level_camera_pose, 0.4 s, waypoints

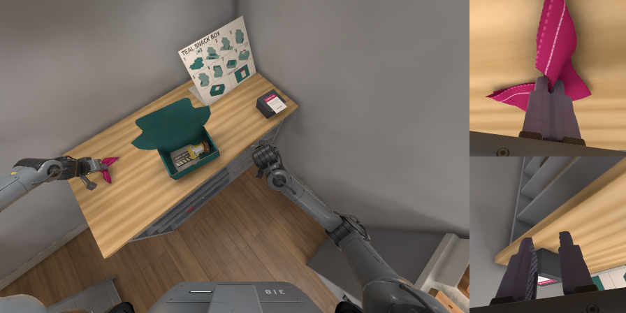R 125 650 297, 12 83 54, -99 12 4, 26. L -654 746 233, -12 94 33, -94 0 -35, 4. Base. Head 0 69. Camera 774, 0 93 36, 100 0 0
R531662324512583554401512504026 L336686308488594533406500465004 B500500500 E500500

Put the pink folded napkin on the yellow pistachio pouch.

L336666308488594533406500465004
